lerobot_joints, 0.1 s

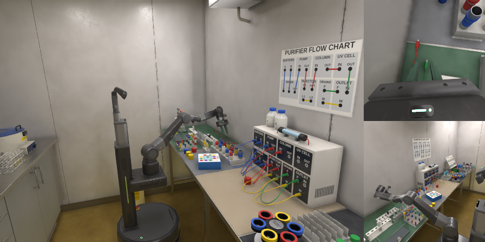R joints -17 63 21 -31 98 91, 790 49 91, 10 -50 -86, -98 -21 1, 29. Torso joints 306. Base. Camera -130 -1698 683, 27 94 -23, 96 -28 -4
{"j1.pos": -17.2, "j2.pos": 63.0, "j3.pos": 21.1, "j4.pos": -31.0, "j5.pos": 98.0, "j6.pos": 91.5, "grip.pos": 26, "t1.pos": 306.4, "forward.pos": 0.0, "left.pos": 0.0, "turn_left.pos": 0.0}

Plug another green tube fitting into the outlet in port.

{"j1.pos": -17.0, "j2.pos": 64.2, "j3.pos": 21.1, "j4.pos": -29.9, "j5.pos": 98.2, "j6.pos": 94.7, "grip.pos": 26, "t1.pos": 306.4, "forward.pos": 0.0, "left.pos": -0.1, "turn_left.pos": 0.0}
